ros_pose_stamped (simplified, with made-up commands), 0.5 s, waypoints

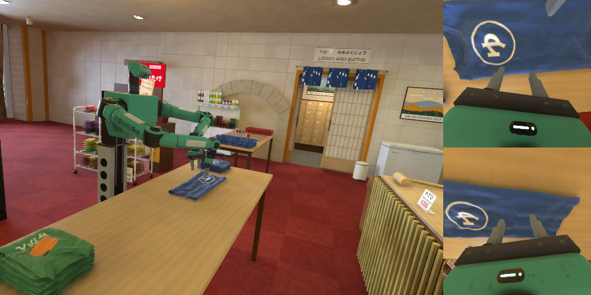R 673 -43 102, -13 -4 -99, 26 -97 0, 55. L 554 54 103, 13 -3 -99, -27 -96 -1, 55. Base. Camera 1246 -1415 593, -33 92 -20, 93 35 10
right_pose: {position: {x: 0.6733, y: -0.0430, z: 0.1020}, orientation: {x: 0.989, y: 0.129, z: -0.069, w: 0.011}}
right_gripper: {position: 0.0554}
left_pose: {position: {x: 0.5537, y: 0.0537, z: 0.1027}, orientation: {x: 0.988, y: -0.137, z: 0.069, w: 0.006}}
left_gripper: {position: 0.0554}
base: {forward: 0.0000, left: 0.0000, turn_left: 0.000}

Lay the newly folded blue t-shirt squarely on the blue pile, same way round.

right_pose: {position: {x: 0.6705, y: 0.0124, z: 0.0786}, orientation: {x: 0.996, y: -0.003, z: -0.086, w: 0.000}}
right_gripper: {position: 0.0584}
left_pose: {position: {x: 0.5656, y: 0.0072, z: 0.0814}, orientation: {x: 0.996, y: -0.006, z: 0.089, w: 0.003}}
left_gripper: {position: 0.0584}
base: {forward: 0.0001, left: 0.0001, turn_left: 0.000}
